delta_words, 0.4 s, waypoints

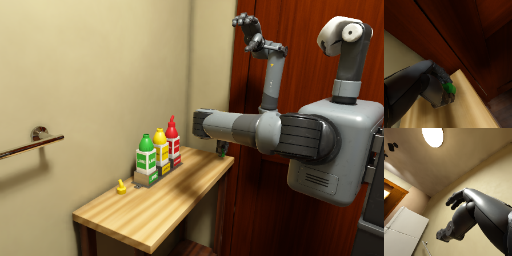R 176 -51 928, -48 32 -82, -27 -94 -21, 68, tips 17 4 124, 27 89 125, 6 89 125, -16 89 121. L 170 485 1235, 0 100 0, -44 0 -90, 24, tips 15 -27 123, 25 -67 125, 6 -68 124, -14 -62 121. Base. Camera 521, 1 28 96, 100 -4 0

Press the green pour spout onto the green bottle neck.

R near 1 open 1t500500500i500499500m500500500r500500500 L left 10 up 91 near 8 tipaway 1 ccw 6 tipleft 1 close 15t506470489i498519493m500510497r500500500 B500500500
